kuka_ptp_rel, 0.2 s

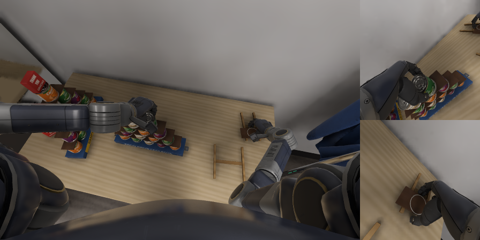R joints 11 5 33 70 30 -50 -59, 420 -387 21, 0 0 -100, 100 0 0, 68, tips 15 5 125, 24 88 126, 6 89 126, -10 40 66, -21 39 59. L joints 55 82 -120 128 27 -58 74, 374 120 270, 0 0 -100, -93 37 0, 49, tips 16 -14 124, 23 -78 125, 6 -78 125, -10 -43 56, -22 -42 51. Torso joints 691. Base. Head 0 63. Camera 96 0 811, 45 0 -89, 0 -100 0

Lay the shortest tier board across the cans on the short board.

R: PTP_REL {A1 0.01, A2 0.01, A3 -0.01, A4 -0.16, A5 0.05, A6 0.13, A7 -0.10}
R: GRIP(54.4)
R: SET_thumb({thumb_x 0.0, thumb_y 8.7, thumb_z 0.0})
R: SET_index({index_x 0.0, index_y -9.5, index_z 0.0})
R: SET_middle({middle_x 0.0, middle_y -9.3, middle_z 0.0})
L: PTP_REL {A1 0.12, A2 -0.75, A3 -0.73, A4 -0.49, A5 -1.00, A6 0.25, A7 0.01}
L: GRIP(35.2)
L: SET_thumb({thumb_x -1.1, thumb_y 26.4, thumb_z 8.5})
L: SET_index({index_x 1.3, index_y -13.8, index_z 3.4})
L: SET_middle({middle_x -0.3, middle_y -13.4, middle_z 4.2})
